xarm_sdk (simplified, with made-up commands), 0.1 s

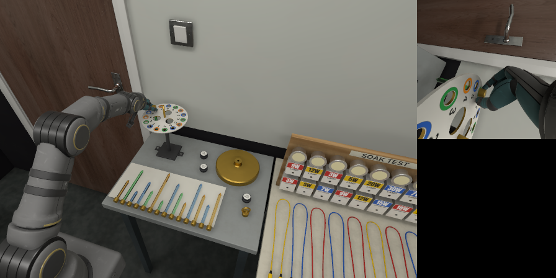R 713 60 208, 58 -43 -69, 61 79 2, 9, tips 13 23 104, 13 55 105, 4 34 54. Base. Camera -36 -402 847, 69 21 -69, 30 -95 1
arm.set_servo_cartesian([713.2, 59.9, 208.4, 178.7, 46.0, 141.4])
arm.set_gripper_position(95)
arm.move_thumb(12.5, 22.9, 103.6)
arm.move_index(13.0, 55.1, 105.4)
arm.move_middle(4.4, 33.9, 54.2)
base.move(0.0, 0.0, 0.0)

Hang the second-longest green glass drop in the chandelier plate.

arm.set_servo_cartesian([713.7, 59.2, 213.0, 178.7, 46.0, 141.4])
arm.set_gripper_position(111)
arm.move_thumb(12.4, 22.1, 104.4)
arm.move_index(13.0, 56.1, 105.4)
arm.move_middle(5.4, 34.7, 57.5)
